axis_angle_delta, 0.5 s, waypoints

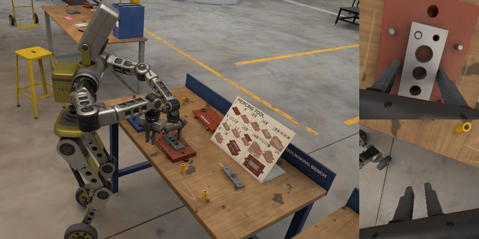R 375 -359 192, 0 0 -100, 87 -50 0, 21. L 510 -142 43, 9 -16 -98, -88 -47 0, 67. Base. Camera 322 -1542 1032, 13 85 -51, 99 -9 10

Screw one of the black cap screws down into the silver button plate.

right position: 0.0 0.0 0.0
left position: -2.6 2.6 4.9; rotation: 0.95 0.31 0.00 1.9; gripper: 3.1
base: 0.0 0.0 0.0
